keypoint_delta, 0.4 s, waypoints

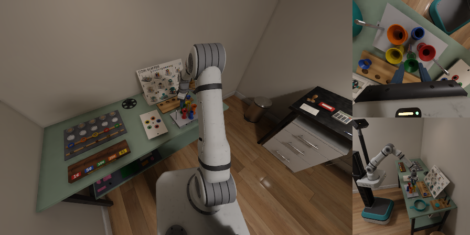R 49 624 649, 0 100 0, -38 0 -93, 37. Base. Camera 748, 0 77 64, 100 0 0

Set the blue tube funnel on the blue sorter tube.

R505483514511500514490500486
